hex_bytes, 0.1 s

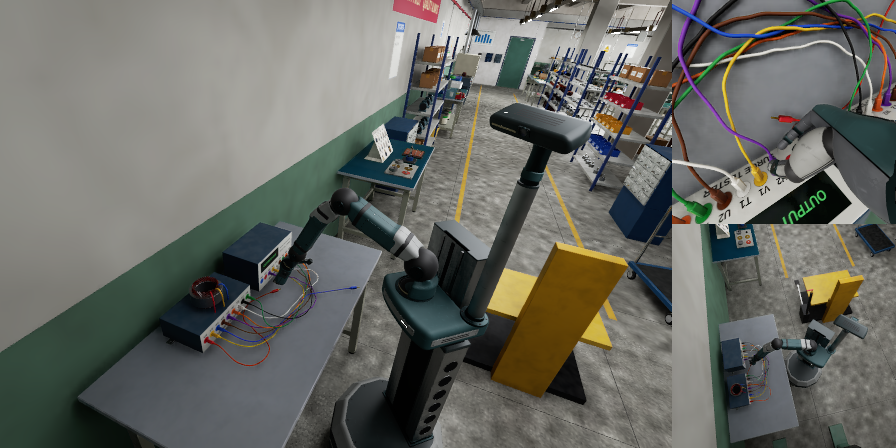R -181 1036 1241, -33 54 78, -32 71 -63, 10, tips 15 29 124, 15 66 126, 6 44 74. Base. Camera 1108, 4 51 86, 100 -8 0

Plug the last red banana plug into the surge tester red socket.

80C7E77C98018C0914E4A8027F38018028167FE800800800800800800
